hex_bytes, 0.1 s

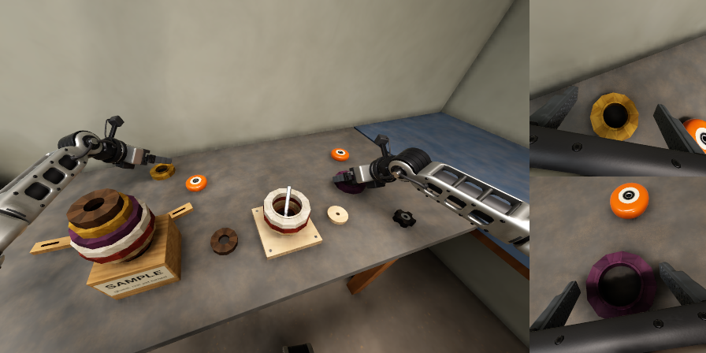R 295 424 456, -15 76 63, 97 0 22, 110. L -382 388 515, 26 68 69, 94 0 -35, 105. Base. Head -6 43. Camera 460, 0 68 73, 100 0 0

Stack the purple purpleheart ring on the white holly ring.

7D27FC8398008008000018008008008008008000B1800800800800800
